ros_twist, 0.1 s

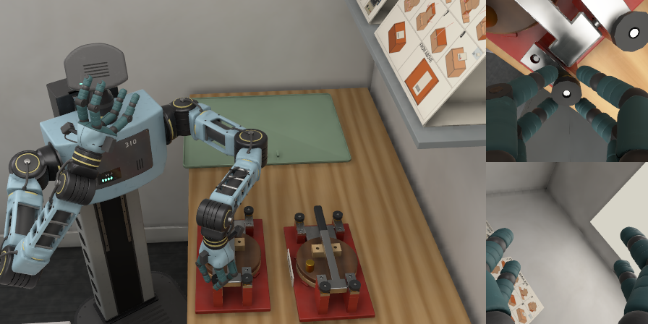R 349 -68 627, -26 60 75, 29 -70 66, 99, tips 19 -58 131, 19 58 131, -19 58 131, -19 -58 131. L 535 62 122, 0 0 -100, 98 20 0, 16, tips 19 16 131, 19 -16 131, -19 -17 131, -19 16 131. Base. Camera 1388 -420 1282, -65 43 -63, 55 83 0

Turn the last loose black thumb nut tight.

right_twist: {linear: {x: 0.000, y: 0.000, z: 0.000}, angular: {x: 0.00, y: 0.00, z: 0.00}}
right_gripper: {position: 0.100}
right_thumb: {thumb_x: 0.000, thumb_y: 0.000, thumb_z: 0.000}
right_index: {index_x: 0.000, index_y: 0.000, index_z: 0.000}
right_middle: {middle_x: 0.000, middle_y: 0.000, middle_z: 0.000}
right_ring: {ring_x: 0.000, ring_y: 0.000, ring_z: 0.000}
left_twist: {linear: {x: -0.005, y: -0.007, z: -0.009}, angular: {x: 0.02, y: 0.00, z: 2.21}}
left_gripper: {position: 0.016}
left_thumb: {thumb_x: 0.000, thumb_y: 0.000, thumb_z: 0.000}
left_index: {index_x: 0.000, index_y: 0.000, index_z: 0.000}
left_middle: {middle_x: 0.000, middle_y: 0.000, middle_z: 0.000}
left_ring: {ring_x: 0.000, ring_y: 0.000, ring_z: 0.000}
cmd_vel: {linear: {x: 0.000, y: 0.000}, angular: {z: 0.00}}
